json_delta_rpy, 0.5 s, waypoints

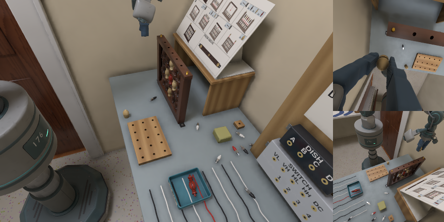R 554 386 304, -1 0 -100, 18 -98 0, 26. Camera 591 -421 690, 6 67 -74, 100 -6 4

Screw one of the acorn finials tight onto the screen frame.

{"arm": {"position": {"x": 68.8, "y": 8.2, "z": 16.3}, "rotation": {"roll": 0.2, "pitch": 0.0, "yaw": 11.7}, "grip": 0.00}}
